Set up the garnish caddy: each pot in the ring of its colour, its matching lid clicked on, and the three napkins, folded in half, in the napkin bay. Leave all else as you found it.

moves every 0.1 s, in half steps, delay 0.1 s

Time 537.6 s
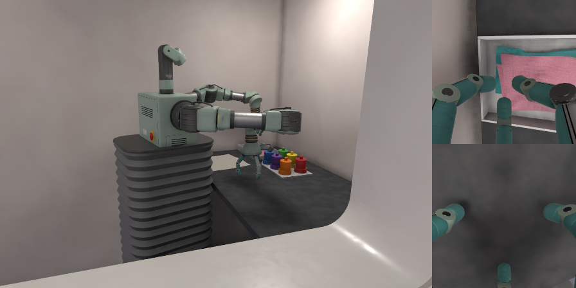C514 R543619589504599490433495426099t500442646i550529646m450529647e567547531 L568599721516595527573507432022t500519647i516490646m484491646e489534693

R467496565500494500500
R467498565500494500500
R467498565500494500500
R467498565500492500500
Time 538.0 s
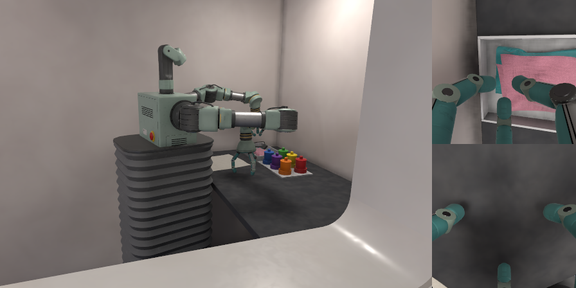C514 R538619600505599490436495423099t500442646i550529646m450529647e567548545 L568599721516595527573507432022t500519647i516490646m484491646e489534693

R467498565
R467498565500492500500
R467496565
R467496565502492500500
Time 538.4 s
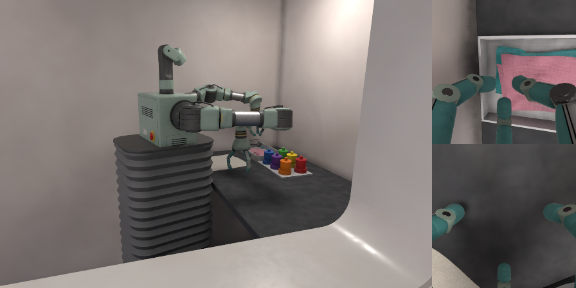C514 R533619611505599490439495421099t500442646i550529646m450529647e566549558 L568599721516595527573507432022t500519647i516490646m484491646e489534693

R467496565502494500500
R467498565500494500500 L495496497
R467498564500494500500
R470504559500494500500
